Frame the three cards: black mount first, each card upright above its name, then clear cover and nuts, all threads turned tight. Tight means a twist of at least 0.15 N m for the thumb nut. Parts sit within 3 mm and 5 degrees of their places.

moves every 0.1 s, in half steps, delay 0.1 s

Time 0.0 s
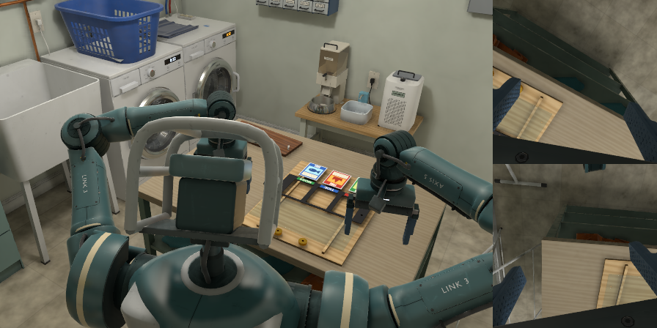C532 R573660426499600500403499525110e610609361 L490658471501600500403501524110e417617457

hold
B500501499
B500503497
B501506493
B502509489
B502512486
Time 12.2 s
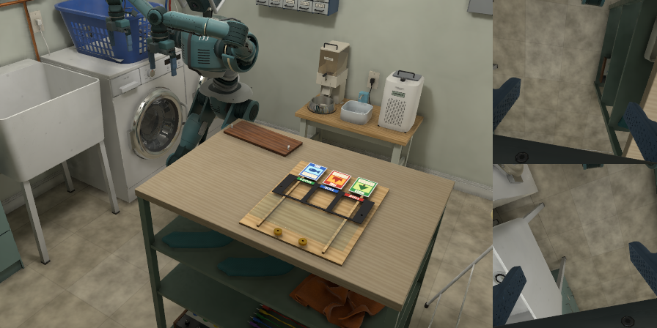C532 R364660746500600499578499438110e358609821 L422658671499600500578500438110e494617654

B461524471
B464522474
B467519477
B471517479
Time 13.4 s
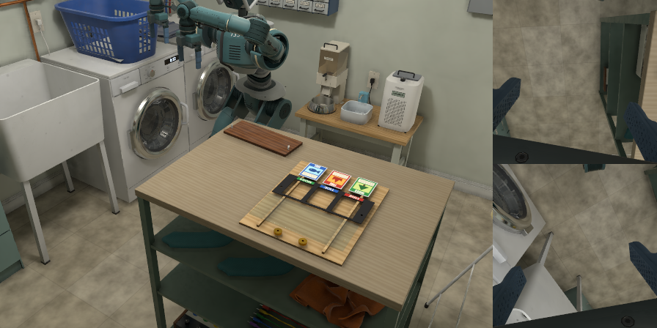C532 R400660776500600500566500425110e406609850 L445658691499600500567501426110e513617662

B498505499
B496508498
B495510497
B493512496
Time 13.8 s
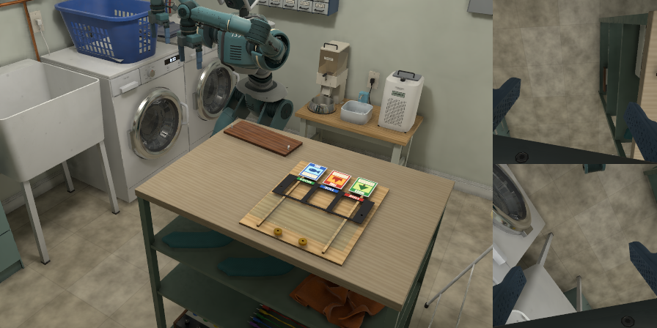C532 R402660775500600500566499425110e409609849 L446658691499600500566500425110e514617661

B492515495
B491518495
B490521494
B489523493
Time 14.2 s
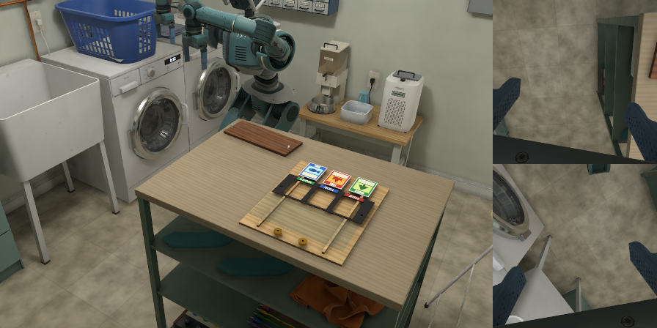C532 R409660774500600500565499424110e416609848 L452658689499600500565500424110e519617659

B489525492
B488527492
B486528491
B485530491
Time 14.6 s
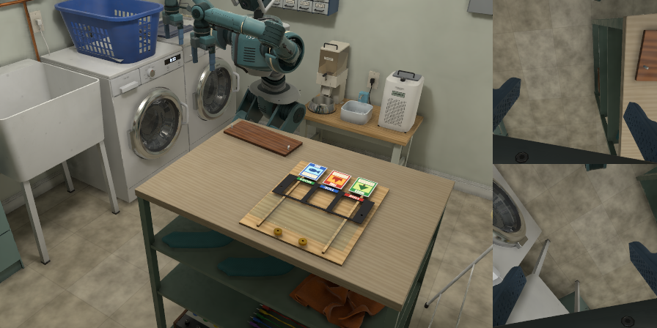C532 R420660771500600500563499423110e429609845 L461658685499600500564500423110e527617653

B484532490
B484534490
B483535489
B483537489
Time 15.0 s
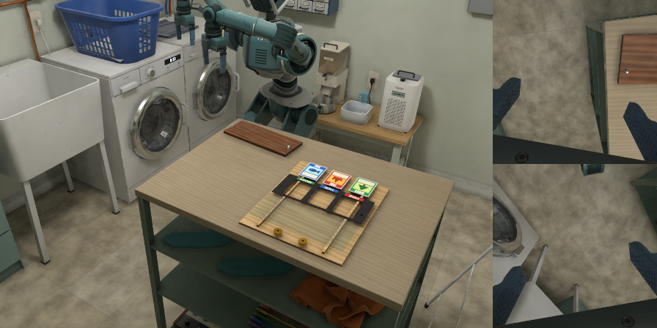C532 R434660768500600499561499421110e446609842 L472658681499600500561500421110e538617647

B483537489
B482538489
B481539488
B481539488
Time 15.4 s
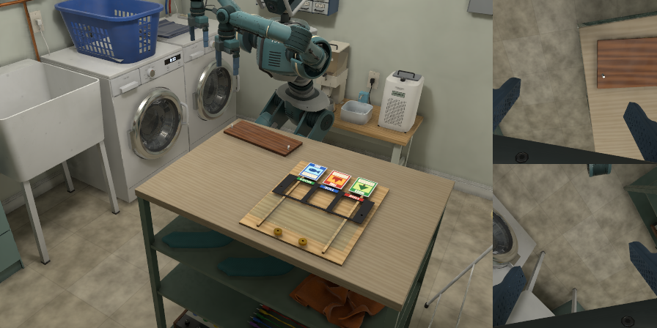C532 R450660763500600500558499419110e465609836 L486659675499600500559500419110e550617638

B482539488
B482539488
B482539488
B481539489
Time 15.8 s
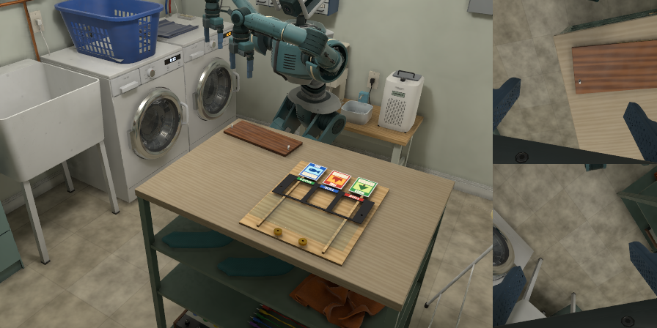C532 R468660757500600499555499417110e485609830 L500659668499600500555500417110e563617629

B481538489
B482537488
B483537488
B483536489
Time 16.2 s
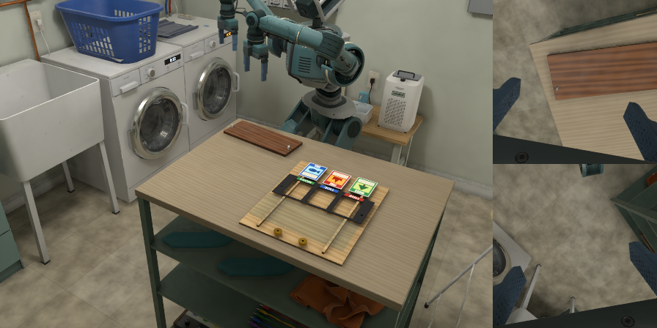C532 R485660751500600499552499415110e504609823 L513658661499600500552501415110e575617620

B484534490
B485533490
B485531491
B486529491
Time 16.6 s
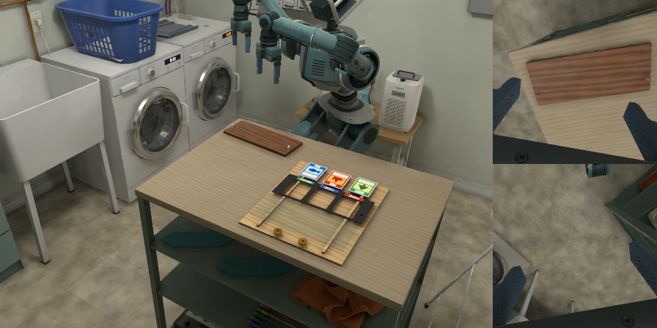C532 R499660745500600499549499413110e521609816 L525658654499600500550500413110e585617610

B487528492
B488526492
B488523493
B489521493
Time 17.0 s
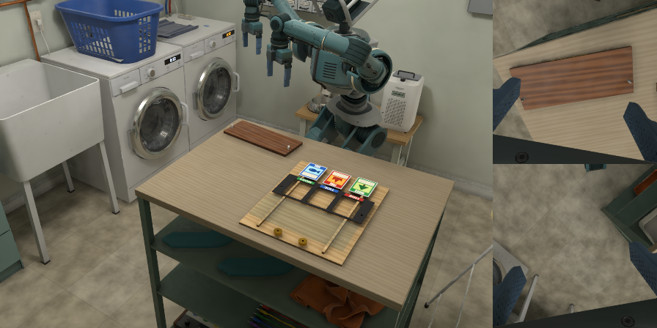C532 R511660740500600500547500412110e535609810 L534658647499600500547501412110e594617603

B491519494
B492517495
B493514496
B495511497
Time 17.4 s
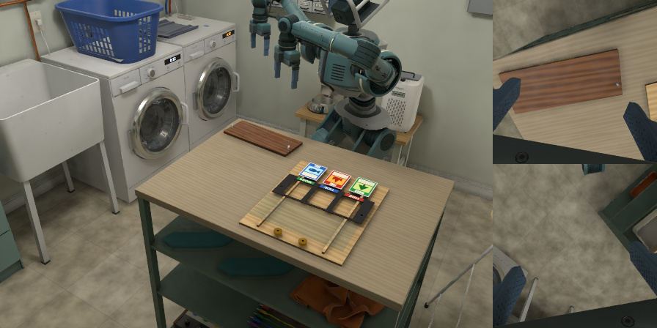C532 R519660736500600500545500411110e544609806 L541658643499600500546501411110e599617598

B496508498
B497506498
hold
hold
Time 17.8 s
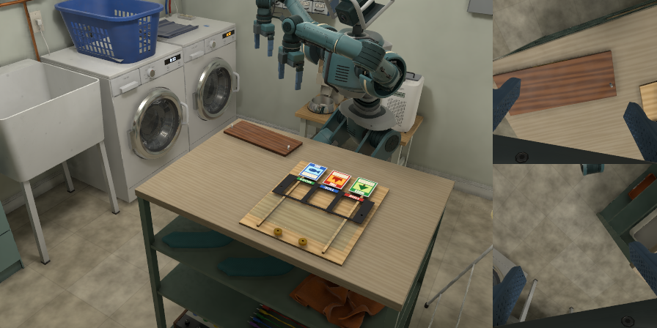C532 R523660734500600500545499411110e549609804 L544658641499600500545501411110e602617595

hold
hold
hold
hold
R499500502500502500500
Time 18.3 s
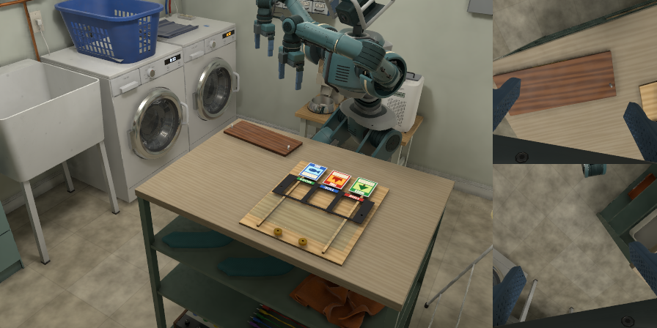C532 R523660734500600499545499410110e549609804 L544658641499600500545501411110e602617595

R497500505500504500500
R494498513497510501500
R491498518496516502500
R489500524494520501500e515512521
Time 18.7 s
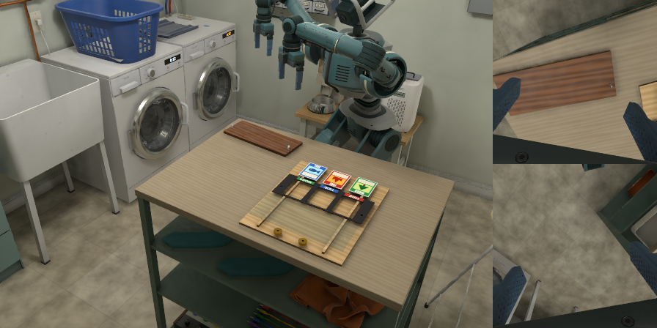C532 R522659736500600498539498408110e549610806 L544658641499600500545501411110e602617595

R488500530496526500500e519516526
R487500535494530498500e518524528
R485504538491534499500e517532532
R485508538489536498500e518538535
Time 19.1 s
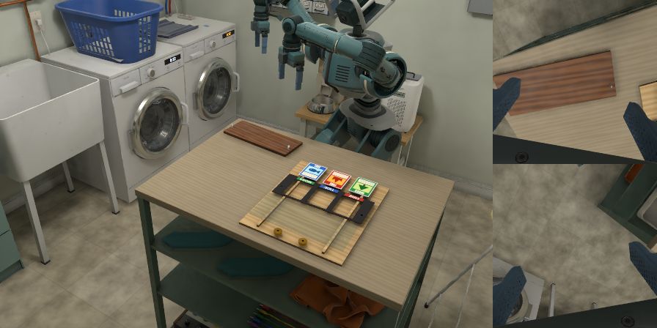C532 R519660743499600493520494402110e553614811 L544659641499600500545501411110e602617595

R487512539489538495500e515544533
R486516536490540494500e511548531
R488520533488540492500e508554529
R490526527488540490500e504560527
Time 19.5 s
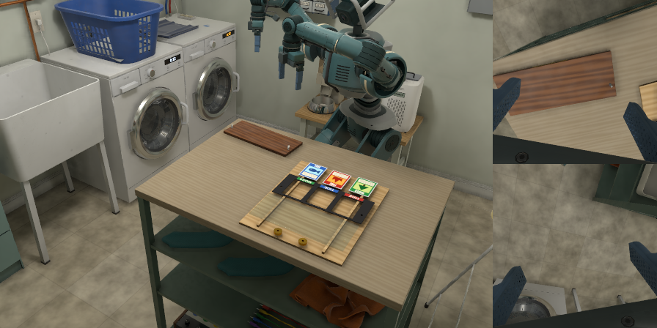C532 R516663751500599485490485402110e556624819 L544658641499600500545501411110e602617595

R490530520487538487500
R491534511488536485500e490568515
R493536500491534485500e483566508
R493536488492530483500e476564501
